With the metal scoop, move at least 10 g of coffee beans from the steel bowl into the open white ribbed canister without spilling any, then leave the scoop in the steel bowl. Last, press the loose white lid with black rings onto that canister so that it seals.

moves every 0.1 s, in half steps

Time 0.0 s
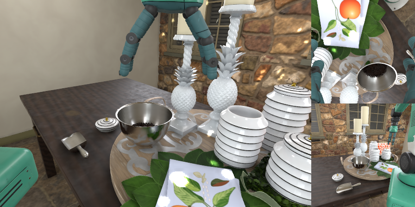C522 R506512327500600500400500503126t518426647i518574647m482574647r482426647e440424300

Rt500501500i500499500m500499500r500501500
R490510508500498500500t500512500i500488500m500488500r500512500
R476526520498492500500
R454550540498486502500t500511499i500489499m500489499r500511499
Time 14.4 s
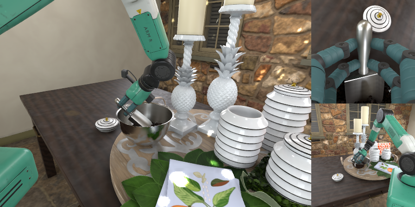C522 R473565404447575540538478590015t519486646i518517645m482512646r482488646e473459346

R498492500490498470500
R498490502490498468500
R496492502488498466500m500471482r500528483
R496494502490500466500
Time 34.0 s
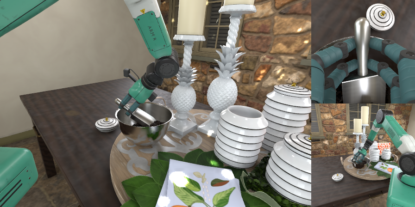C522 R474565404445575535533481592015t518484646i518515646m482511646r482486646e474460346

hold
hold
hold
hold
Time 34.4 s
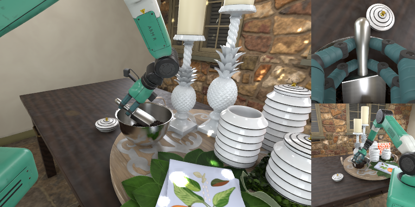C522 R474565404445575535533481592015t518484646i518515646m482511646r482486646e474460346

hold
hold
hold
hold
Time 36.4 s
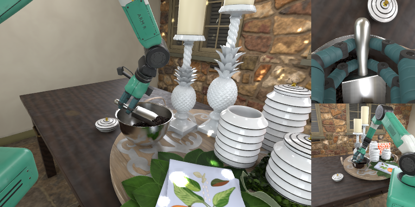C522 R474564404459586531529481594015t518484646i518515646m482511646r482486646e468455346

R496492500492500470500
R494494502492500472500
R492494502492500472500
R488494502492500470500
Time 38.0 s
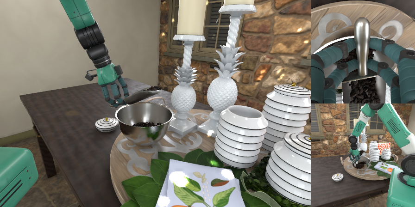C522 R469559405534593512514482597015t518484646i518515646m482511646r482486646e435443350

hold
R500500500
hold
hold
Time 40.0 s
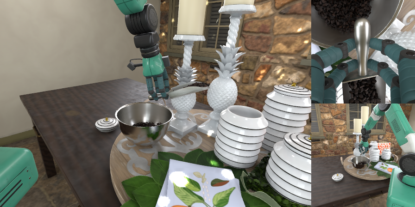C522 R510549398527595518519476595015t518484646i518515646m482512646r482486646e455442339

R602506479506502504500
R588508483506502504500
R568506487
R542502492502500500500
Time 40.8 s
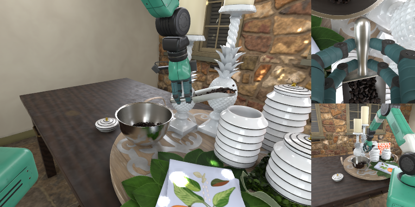C522 R527550394524595521521473594015t518484646i518515646m482512646r482486646e467448337

R500500500
hold
R510500496500500502500
R524498492502500508500
R540496484506502516500
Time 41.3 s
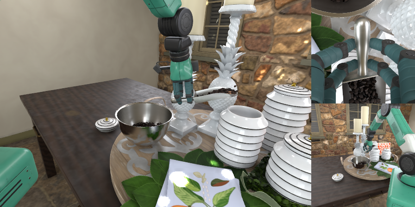C522 R529550394522595522521474594015t518484646i518515646m482512646r482486646e469449337

R552492480510502526500
R548486484512502532500
R534476492514502534500
R518468500516504536500
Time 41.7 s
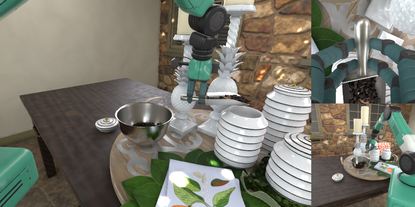C522 R537548391503596529528471591015t518484646i518515646m482512646r482486646e479455333

R510466502518504536500
R514466504518506534500m499471485r499534480
R518468506518508532500
R522470506518512532500
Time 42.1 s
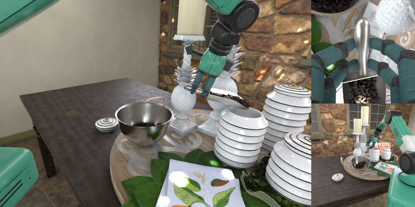C522 R539541392482589541539468586015t518484646i518515646m482512646r482487646e488461330

R526472508518516530500
R530474508518518528500
R530476510518520528500
R530478510518520528500
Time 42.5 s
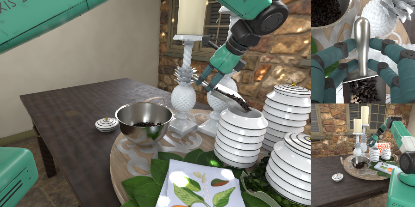C522 R544535394470579554555468577015t518484646i518515646m482512646r482487646e496470328

R530480508516522526500
R530482508516522524500
R530482506516522522500
R532486504516522520500
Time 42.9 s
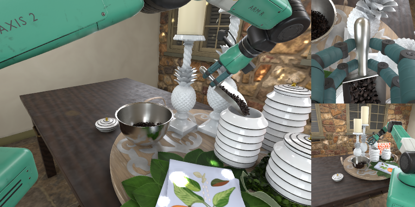C522 R550531396467566567571471564015t518484646i518515646m482512646r482487646e502478325

R530486502516522518500
R530488500516522518500
R530488498518522518500
R530490496518522518500
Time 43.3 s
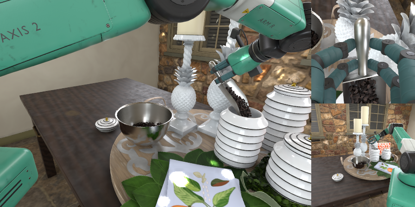C522 R556528397470554579583475549015t518484646i518515646m482512646r482487646e505482322

R530490494520522518500
R528490490520522518500
R528492486520520516500
R528492484522520516500
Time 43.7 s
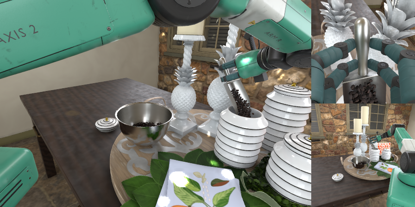C522 R562526395477539589592480533015t518484646i518515646m482512646r482487646e507483318

R528492480524520516500
R528494476526520518500
R526492472528518518500
R524492468530516516500
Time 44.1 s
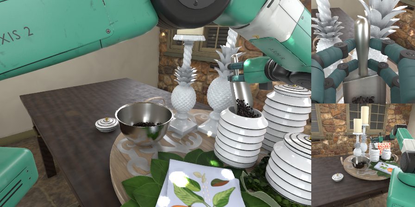C522 R568524391486520597598487517015t518484646i518515646m482512646r482487646e508484313

R524492464532516516500
R522494460532514516500
R522496458534512518500
R520496458534510516500
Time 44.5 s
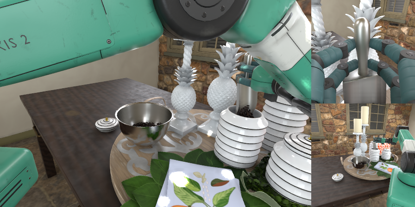C522 R573522383495497600600496505015t518484646i518515646m482512646r482487646e511488308

R518498456536510516500
R514498460532508512500
R512500468526506510500
R508500482516502506500
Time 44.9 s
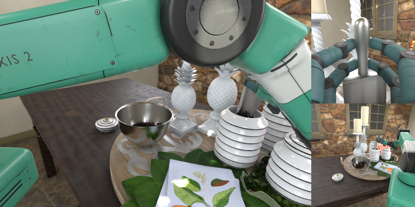C522 R576521375502475597600504499015t518484646i518515646m482512646r482487646e513494305

hold
R500498498502500500500
hold
Ri499464478m499470484r499533480
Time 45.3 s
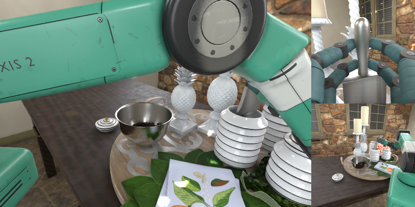C522 R577521374502472596600505499015t518484646i518515646m482512646r482487646e514495305

hold
hold
hold
hold
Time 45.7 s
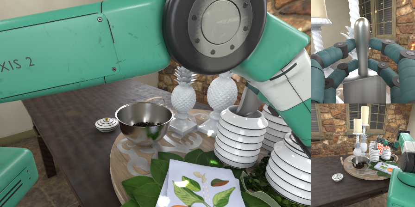C522 R577521374502472596600505499015t518484646i518515646m482512646r482487646e514495305

hold
hold
hold
hold
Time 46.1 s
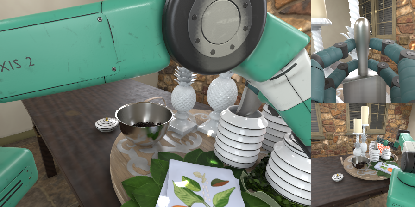C522 R577521374502472596600505499015t518484646i518515646m482512646r482487646e514495305

hold
hold
R492492518486496494500
R484486538470492486500
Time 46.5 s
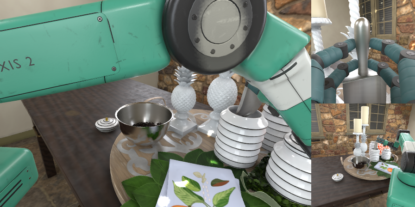C522 R576521375501475597600504500015t518484646i518515646m482512646r482487646e513494305

R471476562450484476500
R461480574436478471500i499464478m499470484r499533480
R451486574432472463500i499464478m499471484r499533480
R443502569434466459500i499464478m499471484r499533480
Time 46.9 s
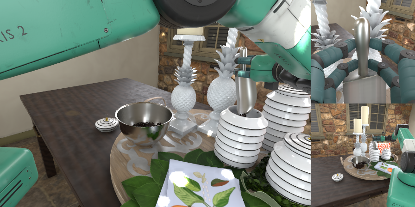C522 R568518389486515598598487516015t518484646i518515646m482512646r482487646e508482311

R437516557438460457500i499464478m499470484r499533480
R432524547440458457500i499464478m499470484r499533480
R426532531444456455500t501525487i499464478m499470484r499533480
R424538519446454452500i499464478m499471484r499533480
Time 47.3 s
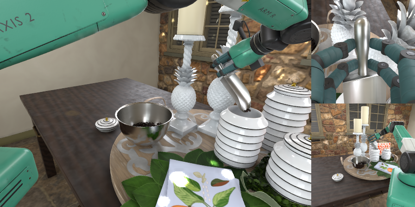C522 R555524398473558576582473550015t518484646i518515646m482512646r482487646e502477323

R422544505450454448500i499463478m499470484r499533480
R416546497454456448500t500524488i499464479m499470485r499533481
R396538499466462458500i499464479m499470485r499533481
R376528505478472474500i499464478m499470484r499533480
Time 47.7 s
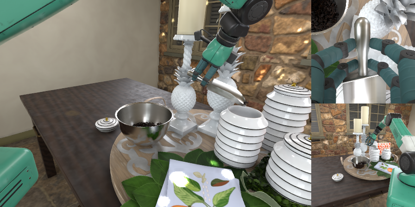C522 R538533398479586547553470579015t519484646i518515646m482512646r482487646e488461331

R364518513488482488500i499464479m499470484r499533481
R356512519494488496500i499464479m499470484r499533481
R352508521498490500500i499464479m499470484r499533481
R352508521498492500500i499464479m499470484r499533481
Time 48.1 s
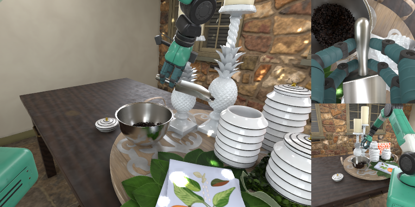C522 R510537401479589540543471586015t518484646i518515646m482512647r482487646e470447333

R354506523498492500500i499464479m499470484r499533481
R354508523498490502500i499464479m499470484r499533481
R354510523498490506500i499464478m499470483r499533480
R360514521498490512500i499464479m499470484r499533481
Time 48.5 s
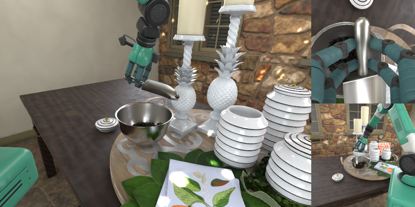C522 R480538405476589538538473589015t518484646i518515646m482512646r482487646e456439334

R400526519494488536500i499464479m499470484r499533481
R450542514493486562500i499464479m499470484r499533481
R502570508497488574500i499464479m499470484r499533481
R522588500505492568500i499463478m499470483r499533480
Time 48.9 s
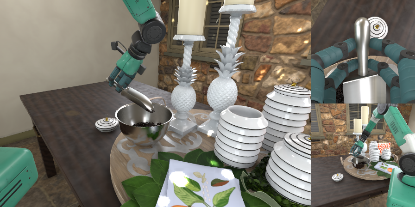C522 R466546408445577531537489592015t518484646i518515646m482512646r482487646e463449343

R524584494508496544500i499463478m499470484r499533481
R520568494506500520500i499464479m499470484r499533481
R514552496502500504500i499464479m499470484r499533481
R510542496500500496500i499464479m499470484r499533481
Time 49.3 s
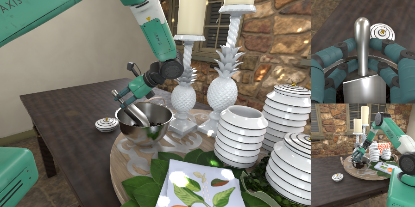C522 R470560407430563533537493593015t518484646i518515646m482512646r482487646e477465349

R510534496i499463478m499470484r499533481
R508524496498500496500i499463478m499470484r499533481
R504514498i499463478m499470484r499533481
Ri499463478m499470484r499533481
